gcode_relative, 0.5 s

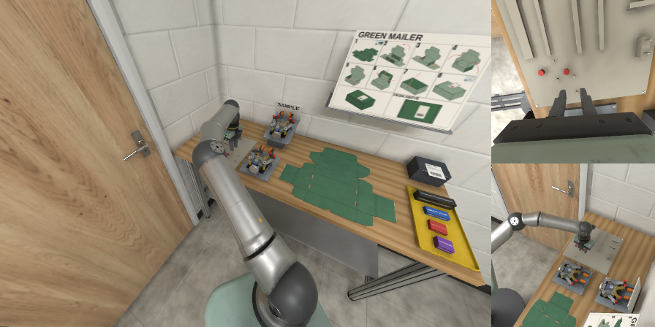R 701 -73 64, -1 0 -100, 60 -80 0, 27. Base. Head -21 44. Camera 9 121 626, 67 -26 -69, -36 -93 0

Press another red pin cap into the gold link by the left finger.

G91 G1 X18.5 Y28.2 Z-15.6 A-0.2 B-0.2 C2.7 S26.8
